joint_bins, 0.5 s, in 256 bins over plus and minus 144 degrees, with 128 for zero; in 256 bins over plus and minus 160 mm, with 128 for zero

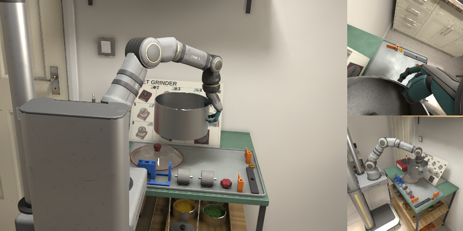R joints 25 32 -18 79 8 66 74, 464 -285 1021, 32 47 -82, -34 -75 -56, 2, tips 15 38 99, 27 50 102, 1 55 100. Torso joints 579. Base. Camera -789 -238 1506, 93 6 -37, 8 -100 4

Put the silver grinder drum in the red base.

119 122 129 131 125 131 136 0 128 128 128 128 128 128 128 128 128 128 128 128 128
